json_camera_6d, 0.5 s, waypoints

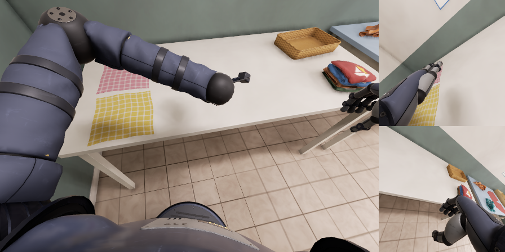R 423 -22 393, 0 56 83, 26 -80 54, 51, tips 15 14 124, 21 79 125, 4 79 125, -12 80 121, -28 82 109. L 11 -123 559, -13 30 94, 40 89 -23, 30, tips 56 -103 75, 27 -143 97, 4 -154 102, -18 -145 97, -40 -123 85. Base. Head 8 56. Camera 556, 0 -56 -83
{"right": {"position": [0.423, -0.022, 0.393], "rotation": [-0.964, -0.221, 0.146, 0.265, -0.799, 0.540], "gripper": 0.051, "thumb": [0.015, 0.014, 0.124], "index": [0.021, 0.079, 0.125], "middle": [0.004, 0.079, 0.125], "ring": [-0.012, 0.080, 0.121], "little": [-0.028, 0.082, 0.109]}, "left": {"position": [0.011, -0.123, 0.559], "rotation": [0.905, -0.352, 0.238, 0.405, 0.886, -0.227], "gripper": 0.030, "thumb": [0.056, -0.103, 0.075], "index": [0.027, -0.143, 0.097], "middle": [0.004, -0.154, 0.102], "ring": [-0.018, -0.145, 0.097], "little": [-0.040, -0.123, 0.085]}, "base": [0.000, 0.000, 0.000], "head": [0.141, 0.976]}

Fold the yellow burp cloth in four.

{"right": {"position": [0.423, -0.022, 0.393], "rotation": [-0.964, -0.220, 0.146, 0.265, -0.800, 0.539], "gripper": 0.051, "thumb": [0.015, 0.014, 0.124], "index": [0.021, 0.080, 0.125], "middle": [0.004, 0.080, 0.125], "ring": [-0.012, 0.080, 0.121], "little": [-0.028, 0.082, 0.109]}, "left": {"position": [0.011, -0.123, 0.558], "rotation": [0.905, -0.352, 0.238, 0.405, 0.886, -0.226], "gripper": 0.030, "thumb": [0.056, -0.103, 0.074], "index": [0.027, -0.143, 0.096], "middle": [0.004, -0.153, 0.102], "ring": [-0.018, -0.145, 0.097], "little": [-0.040, -0.123, 0.085]}, "base": [0.000, 0.000, 0.296], "head": [0.141, 0.976]}
